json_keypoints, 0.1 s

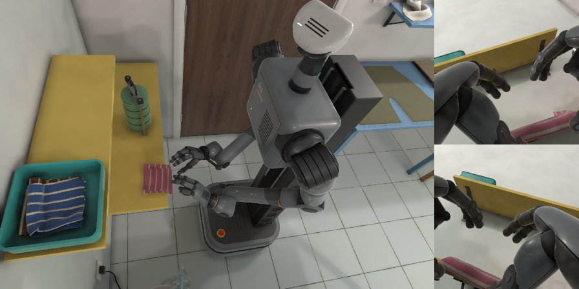R 387 -45 29, 86 46 -23, 26 0 97, 78, tips 17 -1 123, 28 94 125, 6 94 125, -13 40 67. L 389 35 28, 87 -44 -24, -26 0 -96, 78, tips 17 0 123, 28 -94 125, 6 -94 124, -13 -40 66. Base. Camera 456 503 1026, -21 -53 -82, -97 18 14
{"right": {"points": [284.1, -99.9, 56.2, 374.3, -44.3, -18.6, 399.7, -44.8, 76.3], "thumb": [16.9, -0.7, 123.3], "index": [27.8, 93.7, 125.0], "middle": [5.6, 94.3, 124.8], "ring": [-13.1, 40.3, 66.5]}, "left": {"points": [285.3, 88.0, 56.3, 376.5, 35.3, -19.1, 402.1, 35.2, 75.1], "thumb": [16.9, 0.3, 123.2], "index": [27.8, -93.5, 124.9], "middle": [5.6, -94.1, 124.5], "ring": [-13.1, -40.5, 66.3]}, "base": [0.0, 0.0, 0.000]}

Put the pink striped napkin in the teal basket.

{"right": {"points": [279.0, -99.7, 33.7, 377.0, -44.1, -30.6, 391.6, -44.5, 67.2], "thumb": [17.0, -0.8, 123.3], "index": [27.7, 93.8, 125.0], "middle": [5.6, 94.4, 124.9], "ring": [-13.3, 40.3, 66.6]}, "left": {"points": [280.0, 87.3, 34.7, 379.2, 34.5, -30.1, 394.0, 34.5, 66.9], "thumb": [17.0, 0.2, 123.2], "index": [27.7, -93.7, 124.8], "middle": [5.6, -94.5, 124.3], "ring": [-13.3, -41.2, 66.6]}}
